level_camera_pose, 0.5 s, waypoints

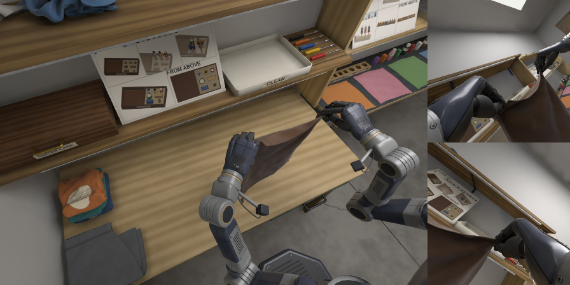R 356 573 486, -40 58 71, -29 -82 50, 0, tips 14 46 124, 23 55 127, 4 50 125, -12 47 122, -28 49 109. L 114 571 373, 36 53 77, -23 85 -48, 0, tips 12 -45 123, 21 -47 125, 3 -51 128, -13 -47 121, -28 -49 109. Base. Camera 1063, -1 84 55, 100 1 0
R589643371460558571471418550000t500500500i500500500m500500500r500500500l500500500 L529643343536553577477585452000t500500500i500500500m500500500r500500500l500500500 B500500500

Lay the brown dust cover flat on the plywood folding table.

R594666367464561571473421555000t507536479i496474488m501490495 L529666337532561573475579444000t509466480i497520490m503516492
